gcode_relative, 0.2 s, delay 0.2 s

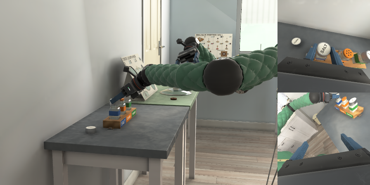R 650 -46 1007, -9 87 -49, 91 -13 -39, 110. L 844 410 880, 81 8 -58, 10 -100 0, 44. Camera 112 1831 1188, 39 -90 -17, -92 -40 -1

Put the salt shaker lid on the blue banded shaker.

T1 G91 G1 X0.4 Y0.3 Z-0.3
T2 G91 G1 X0.5 Y0.5 Z-0.3 A0.0 B0.0 C0.0 S34.0
